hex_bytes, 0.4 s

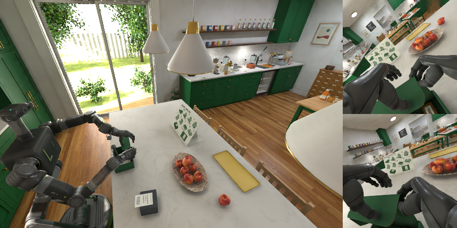R -341 838 835, -23 46 86, 96 -6 29, 0, tips 14 38 123, 22 53 125, 7 53 124, -13 53 121, -27 52 109. L -361 803 863, 15 99 4, -93 15 -34, 69, tips 15 -2 124, 21 -86 126, 4 -86 125, -12 -87 122, -27 -82 111. Base. Camera 1042, -1 53 85, 100 1 0

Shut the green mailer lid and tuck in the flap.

80E7037E674381E6B3FFF8008008008008008008008008008008008008008008007B69648597F280180176D8097D67FB7FF82F801800822800801849800800800800800800800
